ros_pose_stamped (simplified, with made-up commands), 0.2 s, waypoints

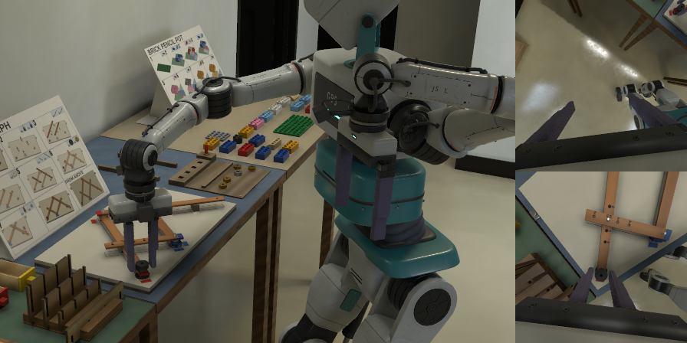R 582 -13 49, 0 0 -100, -100 -7 0, 37. L 282 403 321, 0 0 -100, 0 -100 0, 128. Base. Camera 924 1537 942, -34 -86 -39, -94 35 4
right_pose: {position: {x: 0.5816, y: -0.0135, z: 0.0492}, orientation: {x: 0.731, y: -0.682, z: 0.000, w: 0.000}}
right_gripper: {position: 0.0373}
left_pose: {position: {x: 0.2818, y: 0.4031, z: 0.3210}, orientation: {x: -1.000, y: -0.001, z: -0.001, w: 0.000}}
left_gripper: {position: 0.1280}
base: {forward: 0.0000, left: 0.0000, turn_left: 0.000}

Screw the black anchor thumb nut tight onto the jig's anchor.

right_pose: {position: {x: 0.5819, y: -0.0136, z: 0.0504}, orientation: {x: 0.877, y: -0.481, z: 0.000, w: 0.000}}
left_pose: {position: {x: 0.2817, y: 0.4031, z: 0.3208}, orientation: {x: -1.000, y: -0.001, z: -0.001, w: 0.000}}
